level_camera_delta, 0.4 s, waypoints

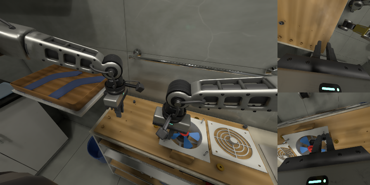R 107 390 216, 0 100 0, -94 0 35, 15. L -80 351 296, 0 100 0, -24 0 -97, 17. Base. Camera 1322, 0 63 77, 100 0 0

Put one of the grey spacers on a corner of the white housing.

R500506500500500500497
